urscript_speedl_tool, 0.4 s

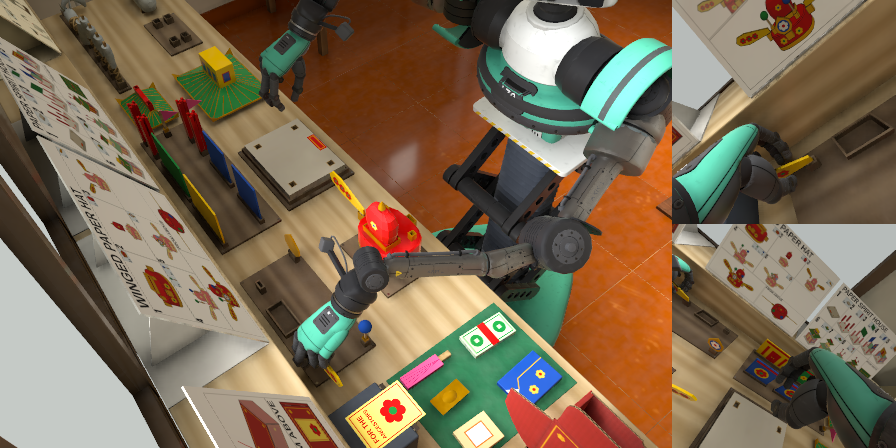R -145 794 952, -5 100 -3, -81 -6 -58, 22, tips 15 28 125, 24 65 125, 6 65 125, -10 40 66, -21 39 60. L -89 1003 489, -4 100 -2, 81 5 58, 22, tips 15 -28 125, 24 -65 125, 6 -65 125, -10 -40 66, -21 -39 60. Base. Camera 1057, -4 79 62, 100 5 0

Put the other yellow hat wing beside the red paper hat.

speedl(in_tool([0.000, 0.000, 0.000, 0.00, 0.00, 0.00]), a=5) # right
rq_move(195) # right
set_thumb([0.000, 0.000, 0.000]) # right
set_index([0.000, 0.000, 0.000]) # right
set_middle([0.000, 0.000, 0.000]) # right
set_ring([0.000, 0.000, 0.000]) # right
set_little([0.000, 0.000, 0.000]) # right
speedl(in_tool([0.000, 0.000, 0.003, 0.00, 0.00, 0.00]), a=5) # left
rq_move(222) # left
set_thumb([0.000, -0.015, -0.003]) # left
set_index([0.000, 0.010, 0.000]) # left
set_middle([0.000, 0.011, 0.000]) # left
set_ring([0.000, 0.000, 0.000]) # left
set_little([0.000, 0.000, 0.000]) # left
set_base([0.000, 0.000, 0.000])
